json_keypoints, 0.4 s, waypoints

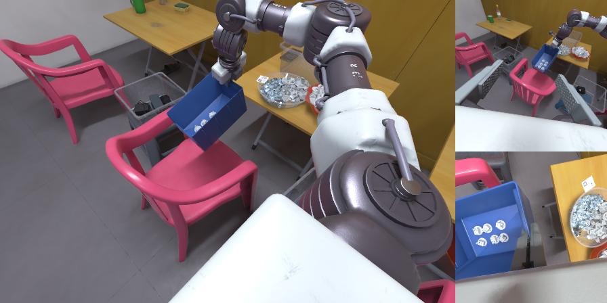R 580 -539 656, 32 -29 -90, -4 -95 30, 2. L 463 60 953, 46 -81 -36, -89 -43 -15, 104. Camera 108 -56 1115, 44 -45 -78, -71 -70 0
{"right": {"points": [540.9, -503.5, 764.3, 580.0, -528.2, 653.1, 579.1, -549.2, 659.6]}, "left": {"points": [407.7, 157.7, 996.3, 407.6, 33.6, 943.1, 517.7, 87.1, 962.2]}}

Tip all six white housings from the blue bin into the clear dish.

{"right": {"points": [528.0, -561.1, 852.3, 565.1, -608.8, 748.1, 563.7, -626.3, 757.6]}, "left": {"points": [407.4, 158.1, 995.8, 407.3, 33.9, 942.7, 517.5, 87.6, 961.9]}}
